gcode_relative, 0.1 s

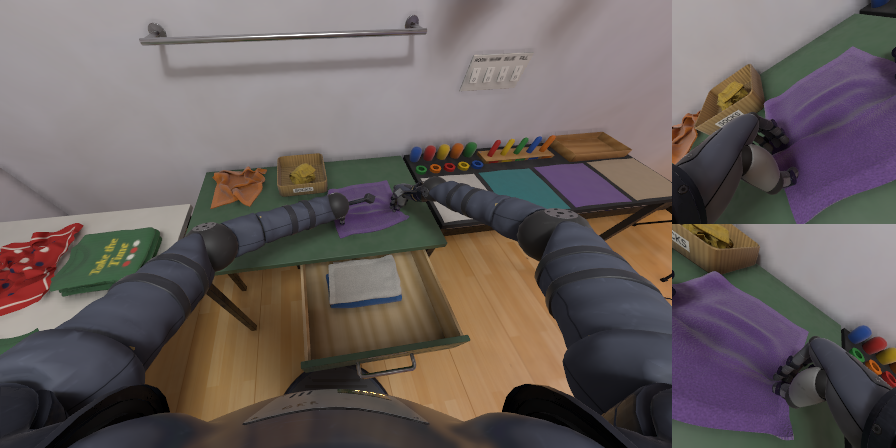R 710 -225 817, 1 14 -99, 98 22 4, 0, tips 16 35 125, 22 50 126, 5 51 124, -12 47 122, -28 49 109. L 653 -17 823, 6 -13 -99, -98 -21 -3, 40, tips 15 -22 124, 21 -76 125, 4 -79 125, -12 -78 122, -28 -80 110. Base. Head 0 52. Camera 124 0 1458, 62 0 -79, 0 -100 0

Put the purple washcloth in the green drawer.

T1 G91 G1 X0.0 Y0.0 Z0.0 A0.0 B0.0 C0.0 S0.0
T2 G91 G1 X-1.7 Y-0.8 Z-2.7 A0.0 B0.0 C0.0 S44.3
T2 M100 (thumb) -0.1 8.7 1.3
T2 M100 (index) 0.0 -3.8 0.7
T2 M100 (middle) 0.0 -1.4 0.8
